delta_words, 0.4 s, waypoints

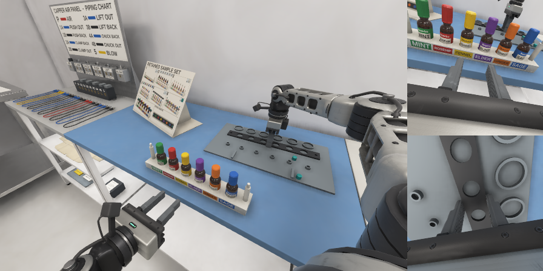R 281 403 567, 0 100 0, 47 0 88, 39. L -93 377 265, 50 17 85, 86 0 -51, 41. Base. Camera 423, 0 55 84, 100 0 0

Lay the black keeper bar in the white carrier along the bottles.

R left 4 up 40 near 3 tipaway 0 close 10 B500500500
